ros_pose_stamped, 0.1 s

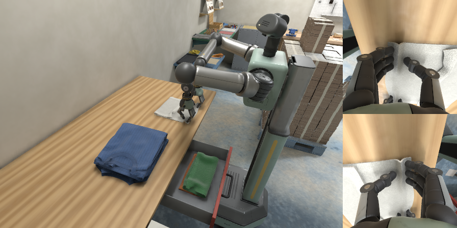R 437 -80 879, -4 -1 -100, -100 2 4, 19, tips 0 -17 141, 23 20 145, 0 19 145, -23 20 145. L 445 124 878, -5 0 -100, 100 -3 -5, 20, tips 0 17 142, 23 -21 145, 0 -21 145, -23 -21 145. Base. Camera 128 1176 1635, 31 -77 -55, -92 -39 3
right_pose: {position: {x: 0.4372, y: -0.0798, z: 0.8788}, orientation: {x: 0.698, y: -0.715, z: -0.013, w: 0.018}}
right_gripper: {position: 0.0185}
right_thumb: {thumb_x: 0.0000, thumb_y: -0.0169, thumb_z: 0.1415}
right_index: {index_x: 0.0230, index_y: 0.0197, index_z: 0.1449}
right_middle: {middle_x: 0.0000, middle_y: 0.0194, middle_z: 0.1450}
right_ring: {ring_x: -0.0230, ring_y: 0.0201, ring_z: 0.1449}
left_pose: {position: {x: 0.4447, y: 0.1236, z: 0.8784}, orientation: {x: -0.719, y: -0.695, z: 0.015, w: 0.017}}
left_gripper: {position: 0.0204}
left_thumb: {thumb_x: 0.0000, thumb_y: 0.0171, thumb_z: 0.1418}
left_index: {index_x: 0.0230, index_y: -0.0209, index_z: 0.1454}
left_middle: {middle_x: 0.0000, middle_y: -0.0209, middle_z: 0.1451}
left_ring: {ring_x: -0.0230, ring_y: -0.0208, ring_z: 0.1453}
base: {forward: 0.0000, left: 0.0000, turn_left: 0.000}

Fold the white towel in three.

right_pose: {position: {x: 0.4402, y: -0.0802, z: 0.8777}, orientation: {x: 0.698, y: -0.716, z: -0.014, w: 0.019}}
right_gripper: {position: 0.0103}
right_thumb: {thumb_x: 0.0000, thumb_y: -0.0115, thumb_z: 0.1411}
right_index: {index_x: 0.0230, index_y: 0.0158, index_z: 0.1448}
right_middle: {middle_x: 0.0000, middle_y: 0.0155, middle_z: 0.1450}
right_ring: {ring_x: -0.0230, ring_y: 0.0161, ring_z: 0.1448}
left_pose: {position: {x: 0.4471, y: 0.1243, z: 0.8767}, orientation: {x: -0.719, y: -0.695, z: 0.016, w: 0.018}}
left_gripper: {position: 0.0106}
left_thumb: {thumb_x: 0.0000, thumb_y: 0.0122, thumb_z: 0.1411}
left_index: {index_x: 0.0230, index_y: -0.0159, index_z: 0.1454}
left_middle: {middle_x: 0.0000, middle_y: -0.0166, middle_z: 0.1452}
left_ring: {ring_x: -0.0230, ring_y: -0.0158, ring_z: 0.1453}
base: {forward: 0.0002, left: 0.0000, turn_left: 0.000}
